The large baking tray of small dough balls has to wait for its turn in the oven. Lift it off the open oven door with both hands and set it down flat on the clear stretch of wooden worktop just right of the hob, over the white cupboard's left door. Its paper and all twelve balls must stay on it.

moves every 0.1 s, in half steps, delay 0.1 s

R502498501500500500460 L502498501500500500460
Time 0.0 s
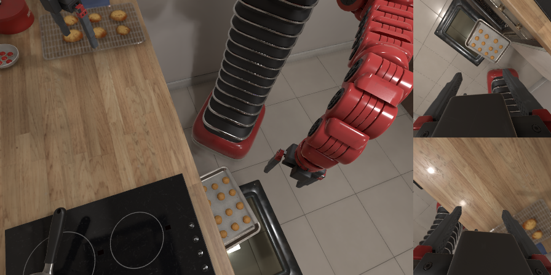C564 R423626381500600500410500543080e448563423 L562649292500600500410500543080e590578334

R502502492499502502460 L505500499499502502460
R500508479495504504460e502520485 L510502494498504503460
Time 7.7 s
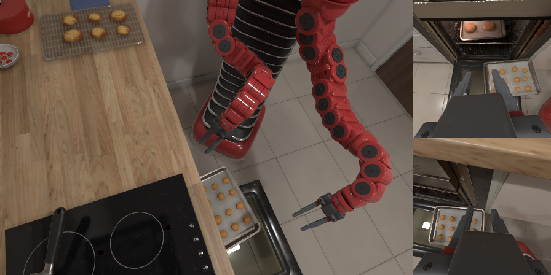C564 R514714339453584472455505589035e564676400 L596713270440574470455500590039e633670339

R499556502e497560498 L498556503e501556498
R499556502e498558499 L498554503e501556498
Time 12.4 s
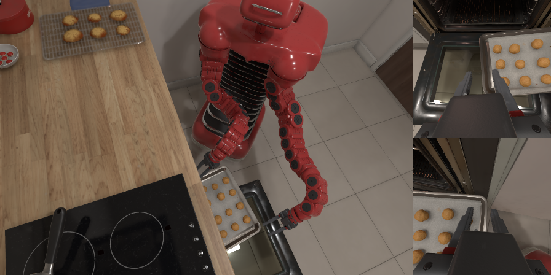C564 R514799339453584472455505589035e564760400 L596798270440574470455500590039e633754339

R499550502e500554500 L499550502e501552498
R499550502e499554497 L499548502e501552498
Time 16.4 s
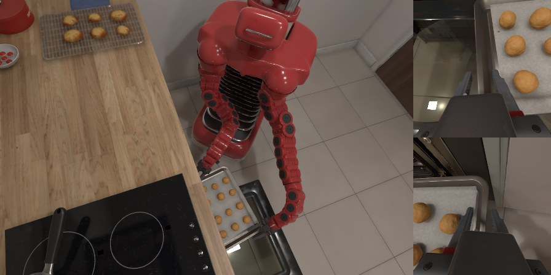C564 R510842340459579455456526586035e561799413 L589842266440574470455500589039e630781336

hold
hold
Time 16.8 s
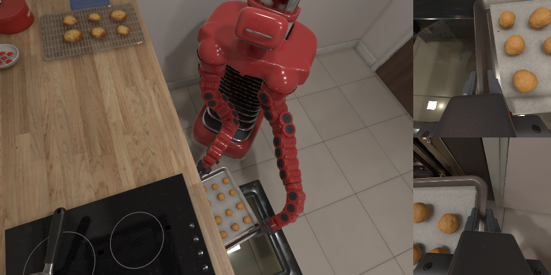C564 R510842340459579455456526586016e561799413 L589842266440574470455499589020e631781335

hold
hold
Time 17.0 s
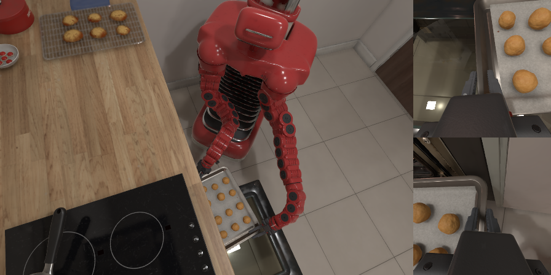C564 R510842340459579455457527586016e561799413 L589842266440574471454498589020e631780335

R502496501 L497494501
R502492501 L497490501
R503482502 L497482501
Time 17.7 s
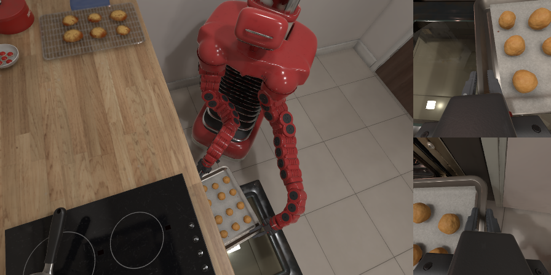C564 R511838340459579455457526586016e562798413 L589838266440575471455498589020e631780336

R536420534499510502500 L502418508496510500500
R547422543501512503500 L507418511496514500500
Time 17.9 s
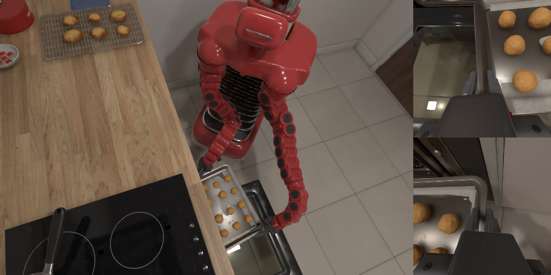C564 R512833342458579456459527587016e563795413 L589834267439575472457498590020e631778336

R549428547501512503500 L510428515496514500500
R547444546502512501500 L511444518497512501500
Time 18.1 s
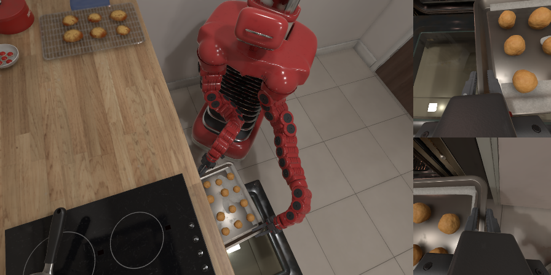C564 R516827346456579457462527588016e567793414 L590827268439575474460499592020e632775335

R540456539 L511456518497510501500
R533468531502506501500e532480516 L509466517
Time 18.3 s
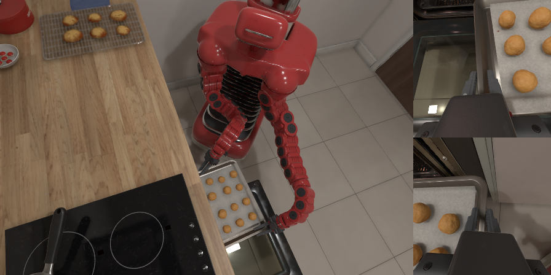C564 R519823349455579459465527590016e571791416 L591824269438574476463498593020e633773335

R523474520e527478513 L506472513
R514482512e519478507 L504480509496502500500
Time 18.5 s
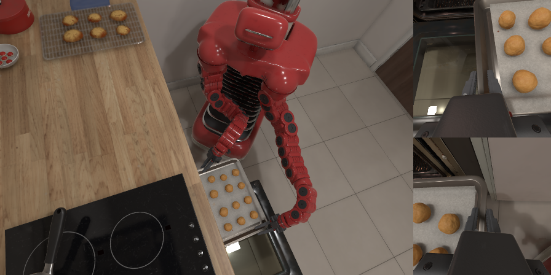C564 R522821352454579459466527590016e573790418 L592822270437574478465498593020e635772335

R508486507
hold
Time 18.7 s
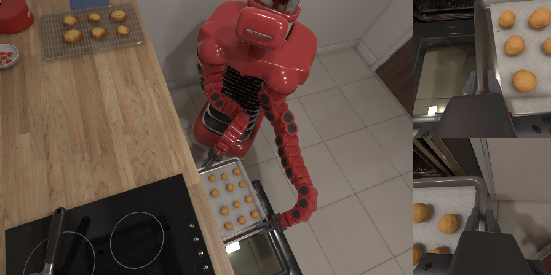C564 R523820353454579460467527590016e576788419 L593820271437574478465498594020e635772336

hold
hold
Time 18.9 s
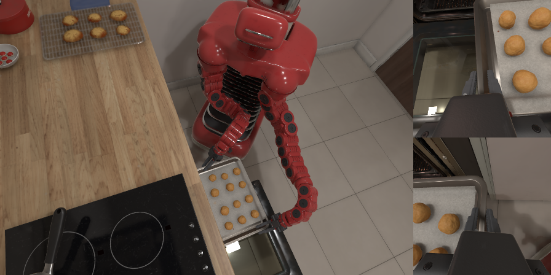C564 R523820353453579460467526591016e576788419 L593820271437574478465498594020e635772336

hold
R503492499 L497490501
R503486499e500490496 L497484501e498492503
R503476499e500482496 L497474501e498482503
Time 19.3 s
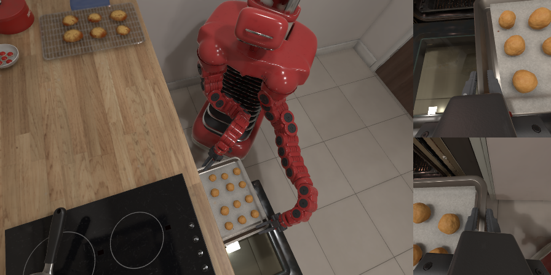C564 R523820353453579460467526591016e576788419 L593820271437574478465498594020e635772336

R503464499e500470496 L497464501e498472503
R502454501e500458496 L498452503e496464502
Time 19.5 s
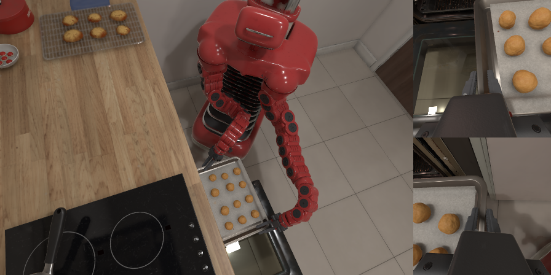C564 R523818353453579460467527591016e576786419 L593818271437574478465498594020e635769336

R502444501e500448496 L496442502e496456502
R502434501e501440494 L496432502e495448501
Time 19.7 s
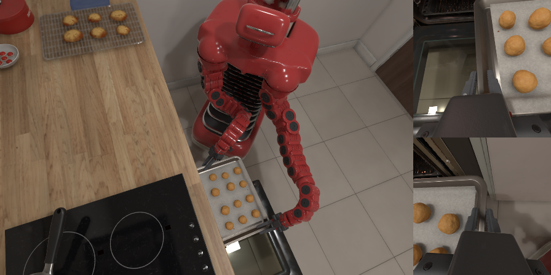C564 R523815353454579460467526591016e576784419 L593816271437574478465498594020e635767336

R502424501e503434490 L497422501e495442501
R503424499e502434489 L497422501e495442501
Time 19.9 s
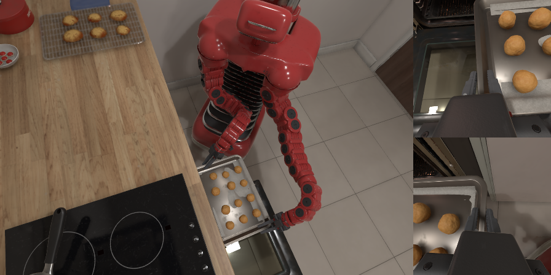C564 R523811353454579460467526591016e576780419 L593811271437574478465498594020e635763336

R503426499e502434492 L497424501e495442501
R502428501e501434494 L496428502e496444502
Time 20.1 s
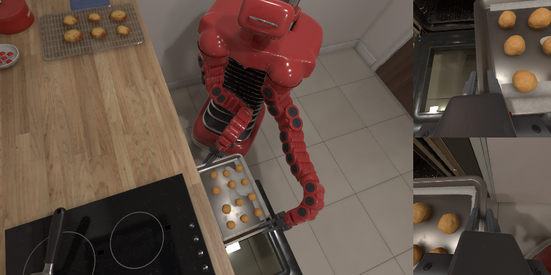C564 R523805353454579460467527591016e576774419 L593805271437574478465498594020e635758336

R502430501e501436494 L496430502e496444502
R500432500e501438494 L496432502e496446502
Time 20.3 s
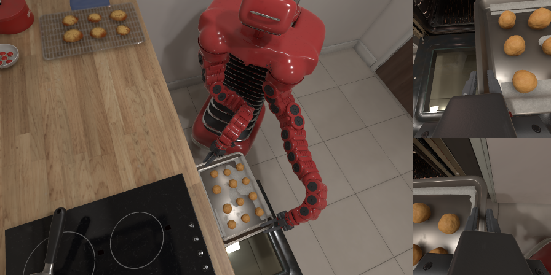C564 R523798353454579460467526591016e576767419 L593798271437574478465498594020e636750336

R500436500e500442493 L496436502e495450501
R500436500e500440496 L496436502e495450501
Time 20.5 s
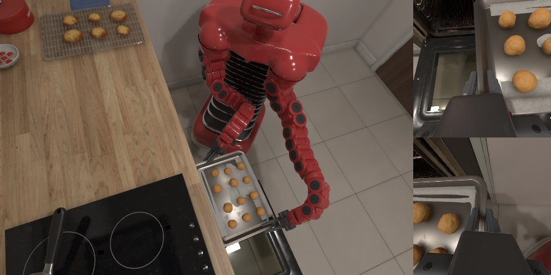C564 R523794353454579460467526591016e576762419 L593794271437574478465498594020e636745336

R502434501e500438496 L496434502e495446501
R502432501e500436496 L496430502e495444501
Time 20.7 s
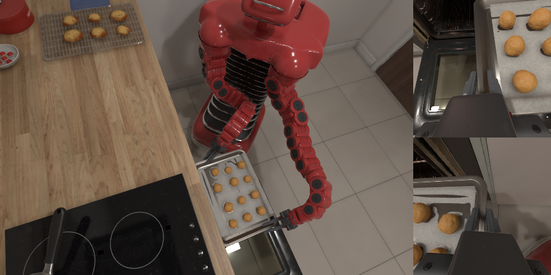C564 R523790353454579460467526591016e576760419 L593790271437574478465498594020e635743336

R502430501e501436494 L496430502e495442501
R500430500e500436493 L496430502e495444501
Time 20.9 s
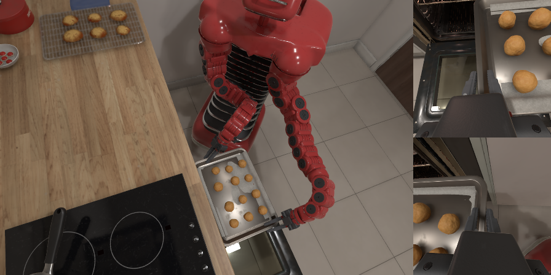C564 R523784353454579460467526591016e576752419 L593784271437574478465498594020e635736336

R500430500e500436493 L496430502e495442501
R500432500e501436494 L496430502e495444501
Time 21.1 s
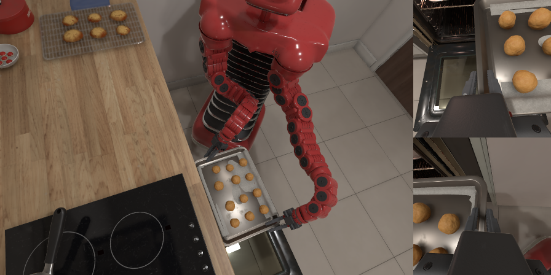C564 R523779353454579460467526591016e576747419 L593779271437574478465498594020e635731336

R502432501e501438494 L496432502e495444501
R502434501e500438496 L496434502e495444501
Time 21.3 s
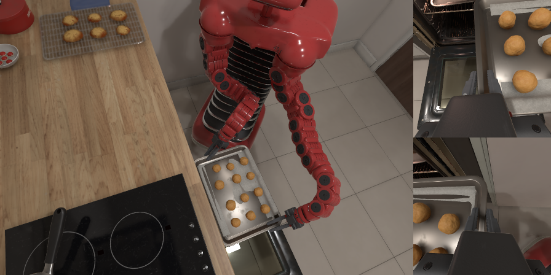C564 R523774353454579460467526591016e576742419 L593774271437574478465498594020e635726336

R502432501e501438494 L496432502e495444501
R500434500e500438496 L496434502e495444501
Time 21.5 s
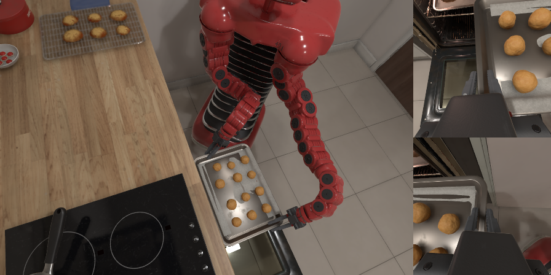C564 R523771353454579460467526591016e576740419 L593771271437574478465498594020e635724336

R500430500e501436494 L496430502e495444501
R500432500e501438494 L496432502e495444501
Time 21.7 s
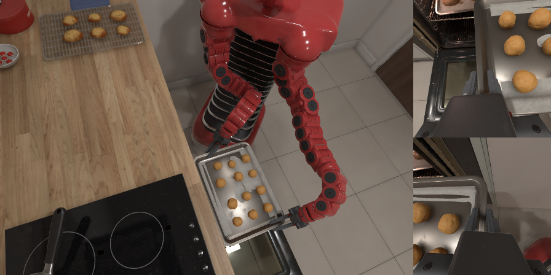C564 R523766353454579460467526591016e576735419 L593766271437574478465498594020e635719336

R502434501e501438494 L496432502e495444501
R502432501e500438496 L496432502e495444501
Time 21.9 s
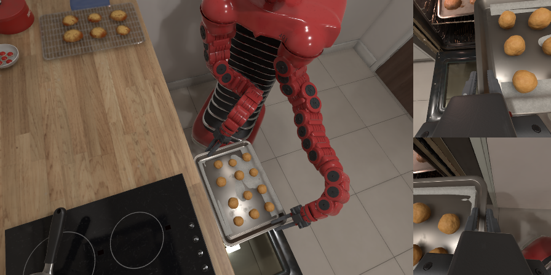C564 R523760353454579460467526591016e576728419 L593760271437574478465498594020e635712336

R502434501e500438496 L496434502e495444501
R502438501e499440497 L496438502e495446501
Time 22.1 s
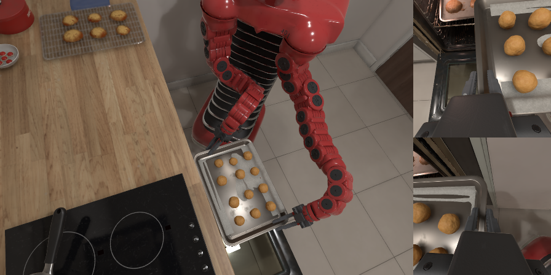C564 R523755353454579460467526591016e576723419 L593755271437574478465498594020e635707336

R500448500e498448499 L496448502e495452501
R500460500e499460497 L496458502e495466501
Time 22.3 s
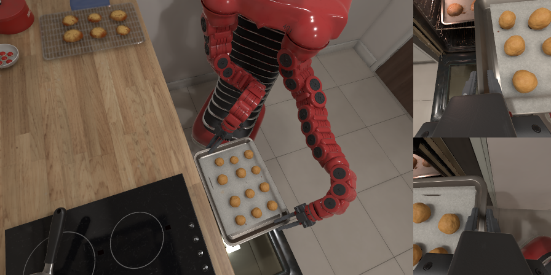C564 R523751353454579460467526591016e576719419 L593751271437574478465498594020e635702336

R502472501e500472496 L496470502e495480501
R502482501
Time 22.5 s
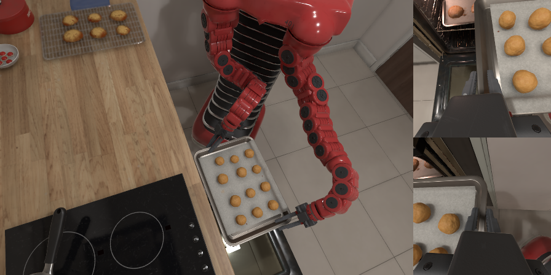C564 R523749353454579460467527590016e576717420 L593749271437574478465498594020e635701336

hold
hold
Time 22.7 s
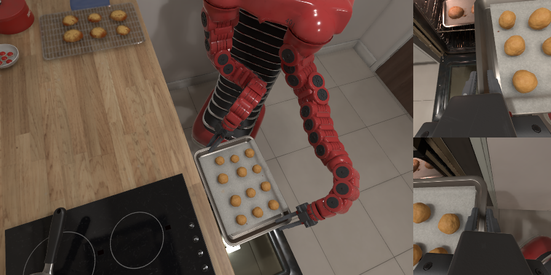C564 R523748353454579460467527590016e576716420 L593748271437574478465498594020e635699336

hold
R502490501
R502486501 L498484503
R502476501e500484493 L498476503e496488502
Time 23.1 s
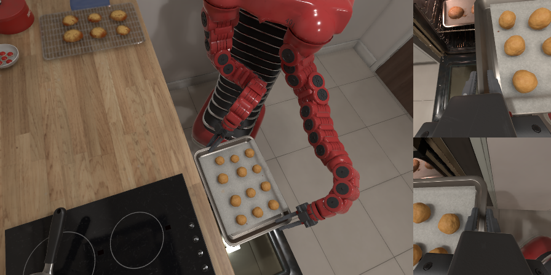C564 R523748353454579460467526590016e576716420 L593748271437574478465498594020e635699336

R502466501e501472494 L498464503e496476502
R502454501e500458496 L496454502e496462500
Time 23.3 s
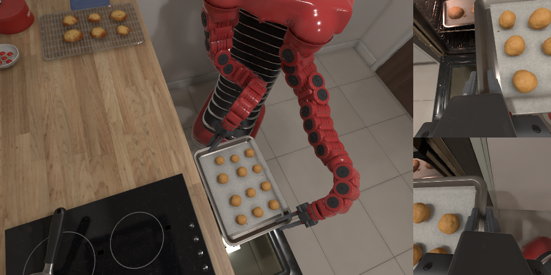C564 R523747353454579460467526590016e576714419 L593747271437574478465498594020e635697336

R502444501e501448494 L496444502e496454500
R502434501e502440492 L496434502e496446500
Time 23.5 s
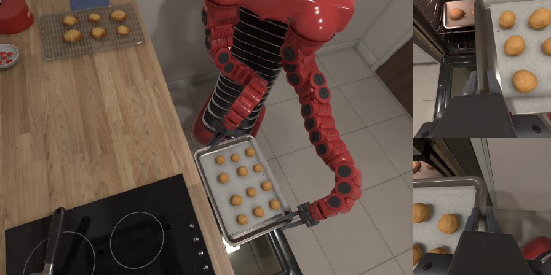C564 R523745353454579460467526590016e576712420 L593745271437574478465498594020e635696336

R502424501e502434489 L496424502e496440500
R502418501e503430488 L498418503e497436501
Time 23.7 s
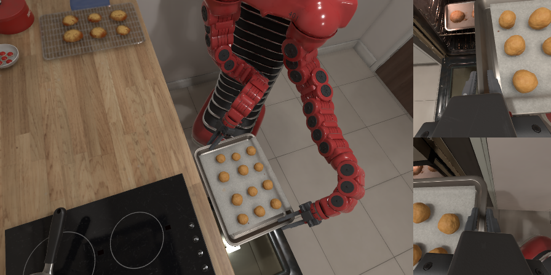C564 R523740353454579460467526591016e576708419 L593741271437574478465498594020e635691336

R502420501e502432489 L496418502e496436500
R502426501e501434494 L496426502e495440501
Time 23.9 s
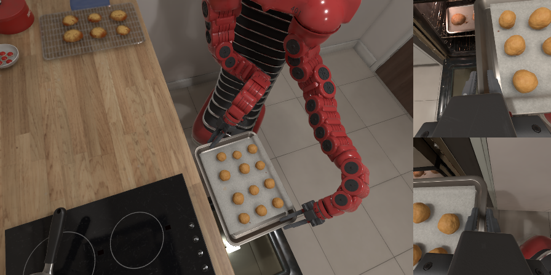C564 R523735353454579460467526591016e576703419 L593735271437574478465498594020e635686336

R502430501e501436494 L496428502e495442501
R501434503e500438496 L495434504e495444501
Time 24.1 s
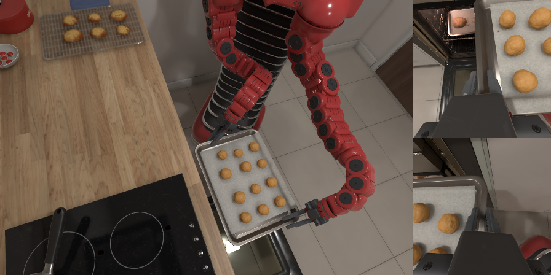C564 R523729353454579460467526591016e576697419 L593729271437574478465498594020e635681336

R501430503e501436494 L495430504e495442501
R501430503e501436494 L495430504e495442501
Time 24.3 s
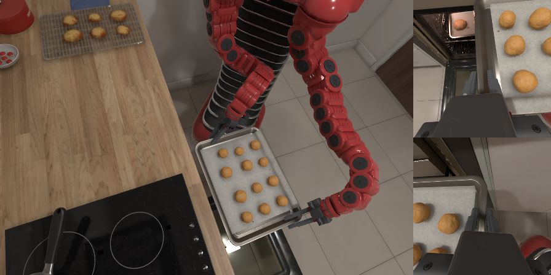C564 R523723353454579460467526591016e576690419 L593723271437574478465498594020e635674336

R500432500e500436493 L496432502e495442501
R500434500e500436493 L496432502e495444501
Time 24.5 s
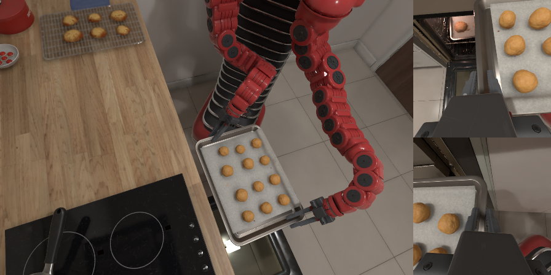C564 R523718353454579460467526591016e576685419 L593718271437574478465498594020e635669336

R500432500e500438493 L496432502e495444501
R502430501e501436494 L497430505e495442501
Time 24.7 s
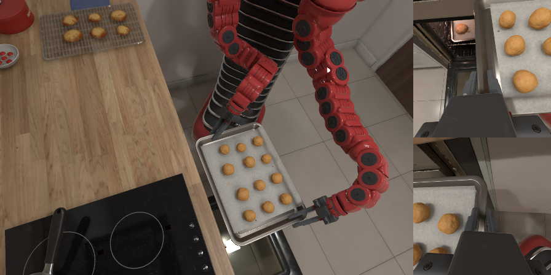C564 R523714353454579460467526591016e576683419 L593715271437574478465498594020e635666336

R501430503e501436494 L497430505e497442501
R502432501e501436494 L497430505e497442501
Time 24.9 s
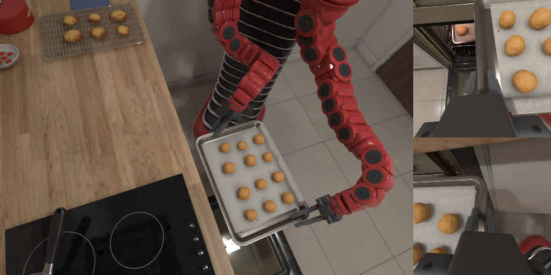C564 R523708353454579460467526591016e576675419 L593708271437574478465498594020e635659336

R501432503e500438493 L495432504e496442500
R502432501e500438493 L496432502e496442500
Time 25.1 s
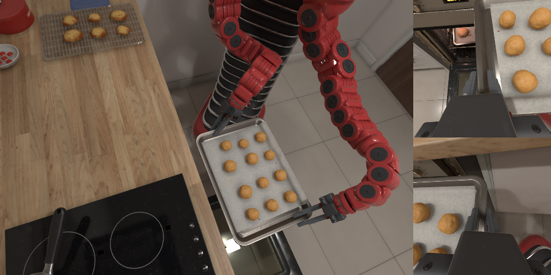C564 R523705353454579460467526591016e576673419 L593705271437574478465498594020e635657336

R501430503e500438493 L495430504e496442500
R500430500e500436493 L496430502e496440500
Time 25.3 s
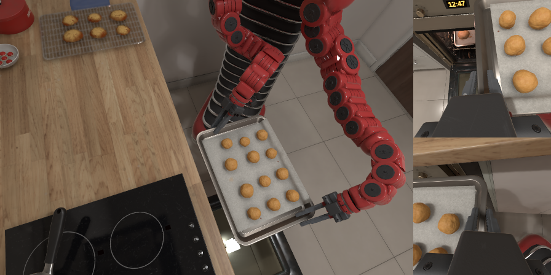C564 R523700353454579460467526591016e576668419 L593700271437574478465498594020e635652336

R499432502e500436493 L495430504e495442501
R499432502e501436494 L495430504e496440500
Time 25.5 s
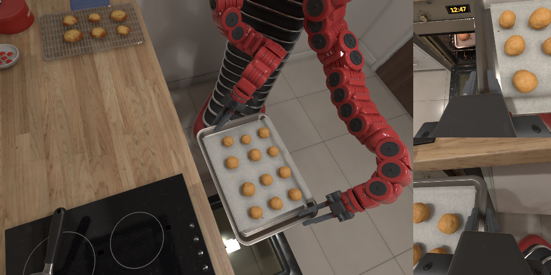C564 R523695353454579460467526591016e576663419 L593695271437574478465498594020e635647336

R501434503e501438494 L495432504e496442500
R501432503e501438494 L495432504e496442500
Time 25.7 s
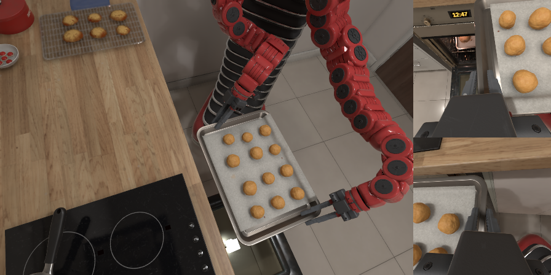C564 R523689353454579460467526591016e576656419 L593689271437574478465498594020e635639336

R502434501e499440495 L496434502e496444500
R501440503e498442496 L496440502e496446500
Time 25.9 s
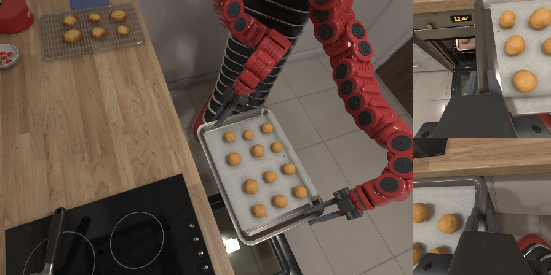C564 R523684353454579460467526591016e576651419 L593684271437574478465498594020e635635336

R501448503e498448499 L495448504e495452501
R501460503e499460497 L495460504
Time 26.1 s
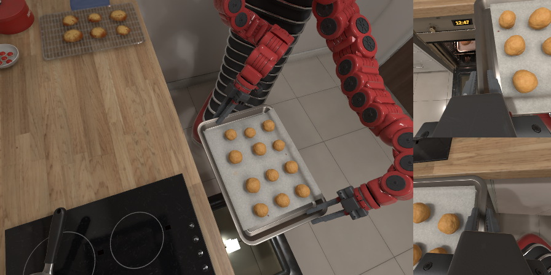C564 R523681353454579460467526591016e576649419 L593681271437574478465498594020e635632336

R501470503e500472496 L497470505
hold
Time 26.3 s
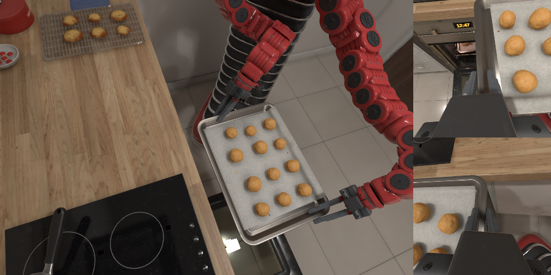C564 R523677353454579460467526591016e576644420 L593677271437574478465498594020e635628336

hold
hold
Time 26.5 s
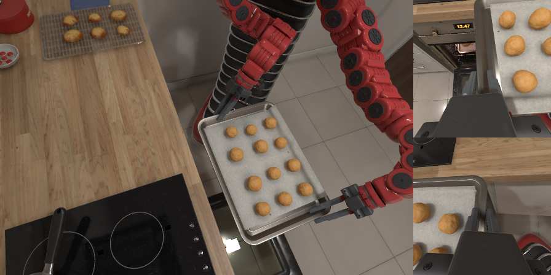C564 R523676353454579460467526591016e576643420 L593676271437574478465498594020e635627336

hold
R493492500 L489490503
R482492499 L482490503
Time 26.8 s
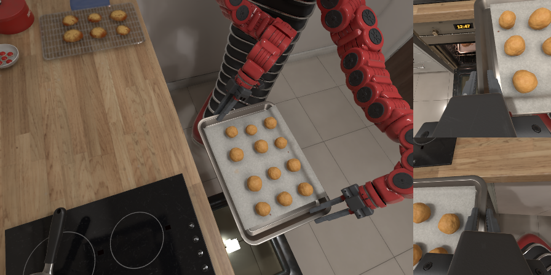C564 R523676353454579460467526590016e576643420 L593676271437574478465498594020e635628336

R464492495500498500500 L467490504497498498500
R446492494500496500500 L453490505497496498500
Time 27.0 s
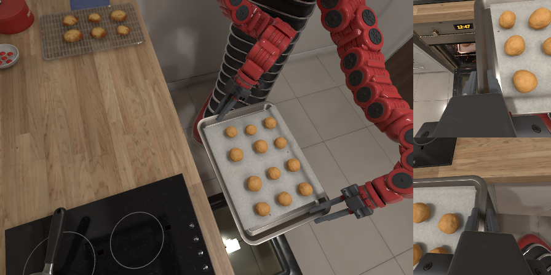C564 R522676352454579460466526590016e575643419 L592676271437574478465498594020e635628336

R423490493502494501500 L433490508497496498500
R406490492502494501500 L418488510496494500500
